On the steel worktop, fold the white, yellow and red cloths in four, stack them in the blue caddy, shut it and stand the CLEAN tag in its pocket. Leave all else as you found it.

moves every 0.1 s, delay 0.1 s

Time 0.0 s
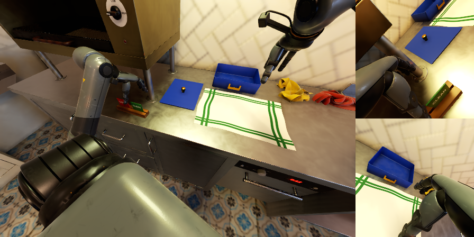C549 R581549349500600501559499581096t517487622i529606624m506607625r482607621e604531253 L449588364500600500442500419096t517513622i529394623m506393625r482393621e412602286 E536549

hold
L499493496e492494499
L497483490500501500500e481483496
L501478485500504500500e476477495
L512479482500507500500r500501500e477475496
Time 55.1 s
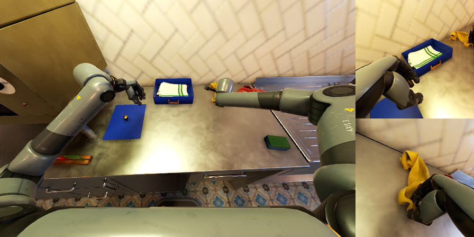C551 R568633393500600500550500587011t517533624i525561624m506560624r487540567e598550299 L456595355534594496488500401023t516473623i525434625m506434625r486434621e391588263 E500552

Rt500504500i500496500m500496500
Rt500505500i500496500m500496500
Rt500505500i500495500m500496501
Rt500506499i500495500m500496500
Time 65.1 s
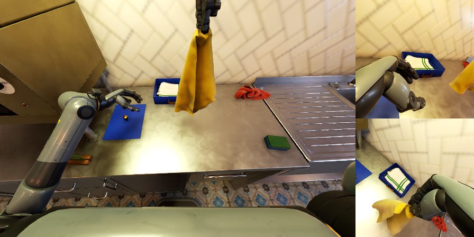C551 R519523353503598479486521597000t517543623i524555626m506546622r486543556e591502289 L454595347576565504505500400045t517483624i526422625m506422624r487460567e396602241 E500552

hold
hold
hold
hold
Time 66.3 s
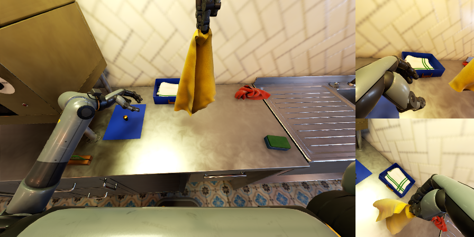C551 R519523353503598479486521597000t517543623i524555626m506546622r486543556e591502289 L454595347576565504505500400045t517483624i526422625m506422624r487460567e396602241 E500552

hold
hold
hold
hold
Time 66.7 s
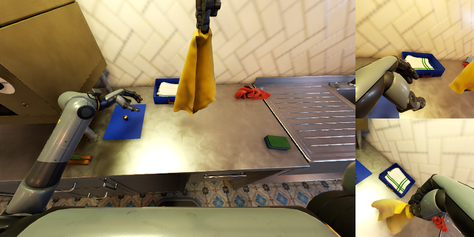C551 R519523353503598479486521597000t517543623i524555626m506546622r486543556e591502289 L454595347576565504505500400045t517483624i526422625m506422624r487460567e396602241 E500552

hold
hold
hold
hold
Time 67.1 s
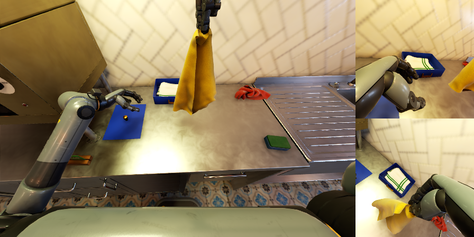C551 R519523353503598479486521597000t517543623i524555626m506546622r486543556e591502289 L454595347576565504505500400045t517483624i526422625m506422624r487460567e396602241 E500552

hold
hold
hold
R500500500500501500500 L501500500
R500500500500502500500 L502499500500499500500
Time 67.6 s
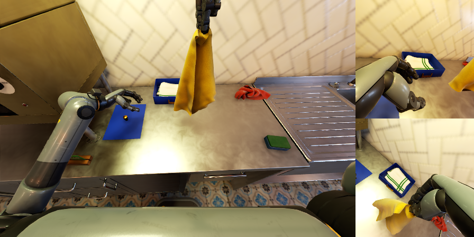C551 R519523353503598479487521597000t517543623i524555626m506546622r486543556e591502289 L454595347576565504505500400045t517483624i526422625m506422624r487460567e396602241 E500552

R501499500500503500500 L504498499501498499500
R501499500500505500500 L506498499501497499500
R500499501500507500500 L508498499501496500500
R500500501500509500500 L509498499501495500500
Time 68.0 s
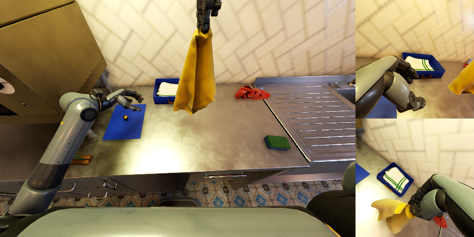C551 R519522353501598479493521597000t517543623i524555626m506546622r486543556e590502289 L456595347577564507509501400045t517483624i526422625m506422624r487460567e397603240 E500552

R501500501500511500500 L511497499501495499500
R501499501500512499500 L514497500501494499500
R500499502500514499500 L516495499502492499500
R500499502501516500500 L517495499502491499500
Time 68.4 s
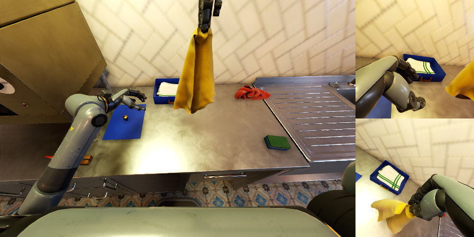C551 R520522354498598479510521597000t517543623i524555626m506546622r486543556e589501289 L461593347576563515518502402045t517483624i526422625m506422624r487460567e400605240 E500552

R501499502501518500500 L518495499502491499500
R501499502500518500500 L520494499503491499500
R500499502500518500500e490493500 L520494499503491499500
R500500502500518499500 L519495499502491499500
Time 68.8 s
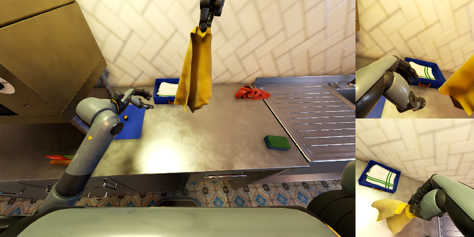C551 R520522355492598480535521591000t517543623i524555626m506546622r486543556e585499290 L469591347574561528531505405045t517483624i526422625m506422624r487460567e407611240 E500552

R500499501500518499500 L519495499502491499500
R500499501500518500500 L519494499502490499500
R500499502500517500500e488491498 L519494499502490499500
R501500502500517499500e486487495 L520495499503491499500
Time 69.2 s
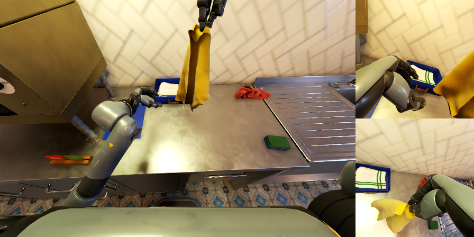C551 R519522356487598483559521578000t517543623i524555626m506544622r486543556e581497290 L478588347570559540545507411045t517483624i526422625m506422624r487460567e417615242 E500552

R501499501500518499500e485486494 L520495499503491499500
R500499501501518500500e485487494 L519495499502491498500
R500499502501517500500e484488494 L519495500502491498500
R501499502500516500500e483489495 L519496501502492499500
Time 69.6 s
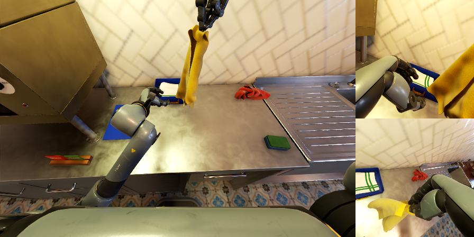C551 R519522357483598487578521560000t517543623i524555626m506544621r486543556e575491288 L486586347565556552557509418045t517483624i526422625m506422624r487460567e427619245 E500552

R500499502500515500500e484490495 L519498503502492499500
R500499501500514499500e484491495 L518499504502493499500e510499513
R500499501500511499500 L516500504501494500500e501497517
R499499501500509500500e489495497 L514501504501495500500e503497515
